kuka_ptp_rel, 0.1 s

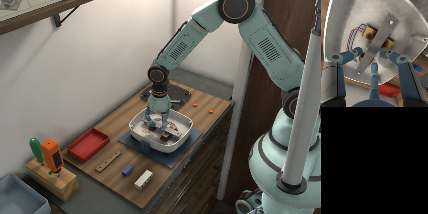R joints -19 30 109 -4 35 -68, 439 153 96, 1 0 -100, 0 100 0, 41, tips 0 -41 147, 20 11 147, -19 11 146. Torso joints 299. Base. Camera -89 901 892, 45 -65 -61, -82 -57 0

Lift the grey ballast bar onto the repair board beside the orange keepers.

PTP_REL {A1 0.10, A2 0.61, A3 0.01, A4 -0.04, A5 -0.62, A6 -0.04}
GRIP(41.2)
